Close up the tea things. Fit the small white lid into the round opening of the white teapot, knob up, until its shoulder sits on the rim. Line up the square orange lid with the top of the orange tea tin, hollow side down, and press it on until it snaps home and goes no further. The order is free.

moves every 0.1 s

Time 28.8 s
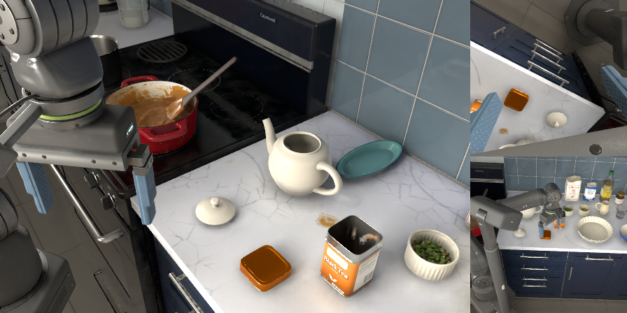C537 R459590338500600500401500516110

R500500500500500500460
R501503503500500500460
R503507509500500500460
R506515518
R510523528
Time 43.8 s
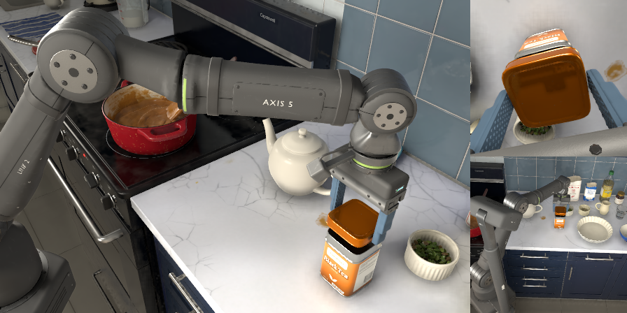C537 R548636378500600500442500581081

hold
hold
hold
R500504500
R500509500500499500500
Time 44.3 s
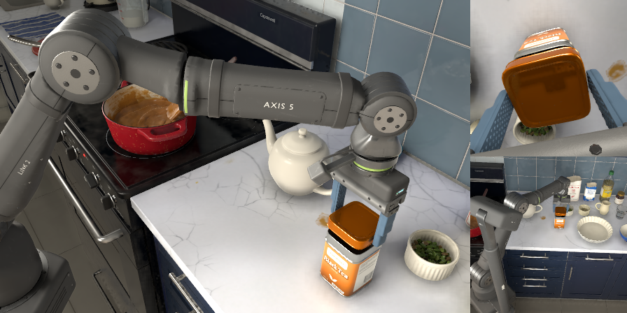C537 R549638378500600500441500581081

R500511500
R500509500
R500508500
R500507500
hold
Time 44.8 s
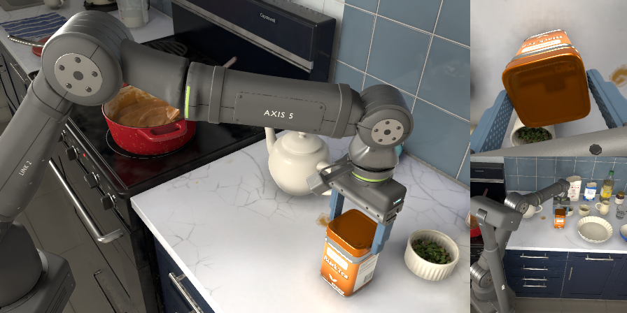C537 R549642378500600500441500581081

hold
hold
R500504500
R500507500
R500509500
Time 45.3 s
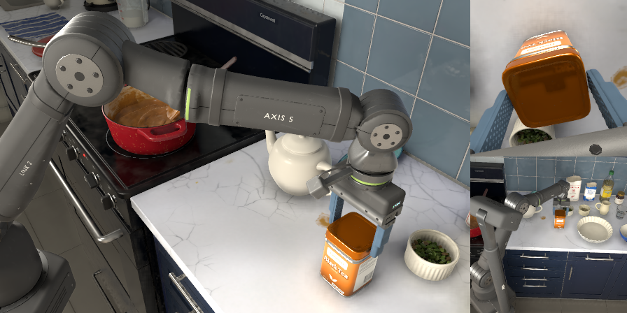C537 R549644378500600500441500581081

R500508500
R500509500
R500511500
R500514500
R500517500
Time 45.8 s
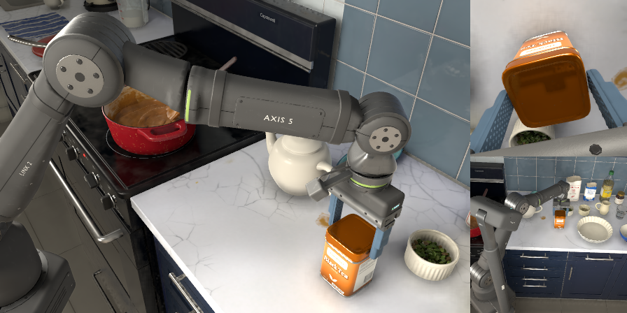C537 R549645378500600500441500581081

R500518500
hold
hold
R500512500
R500506500
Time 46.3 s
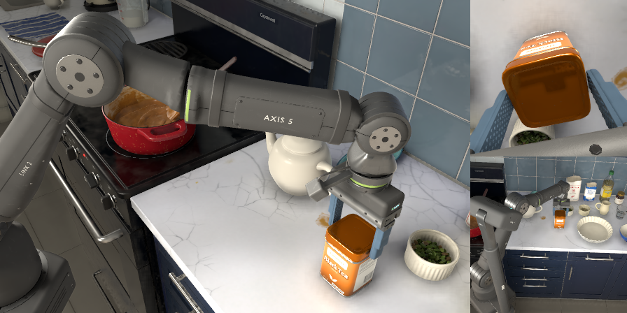C537 R549645378500600500441500581081

R500501500
R500497500
R500496500
hold
hold
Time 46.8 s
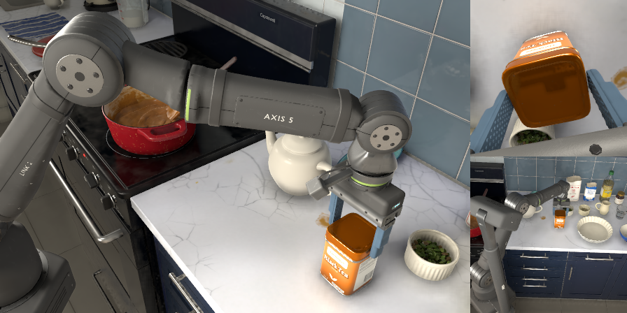C537 R549645378500600500441500581081

hold
R500501500
R500502500500500500518
R500502500
hold
